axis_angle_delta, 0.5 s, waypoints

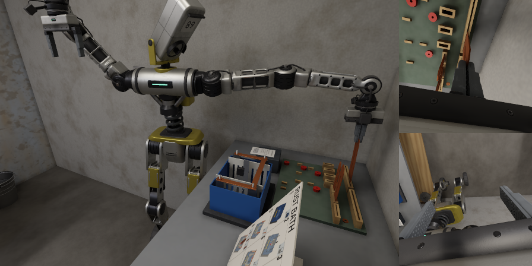R 313 -255 565, 0 0 -100, 0 -100 0, 110. L 73 809 235, 1 6 -100, 16 98 6, 2. Base. Camera 980 439 601, -88 -27 -39, -28 96 -2

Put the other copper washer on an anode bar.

right position: 0.0 0.0 0.0
left position: 0.0 0.0 -0.9; rotation: 0.65 -0.22 0.73 1.4; gripper: 0.0
base: 0.0 0.0 0.0
